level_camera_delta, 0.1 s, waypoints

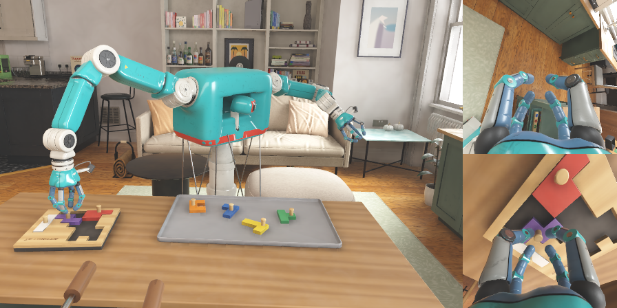R -498 473 1037, 1 100 0, 8 -1 -100, 29, tips 0 -21 123, 21 0 123, 0 21 123, -21 0 123. L 573 355 1569, 64 65 -41, 61 -76 -23, 30, tips 0 22 123, 22 0 123, 0 -21 123, -21 0 123. Base. Camera 533, 0 27 96, 100 -2 0

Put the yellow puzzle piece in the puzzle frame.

R555481498500488500499t500500500i499500500m500500500r501500500 L499500500500499500500i500500500m500500500r500500500 B500500500
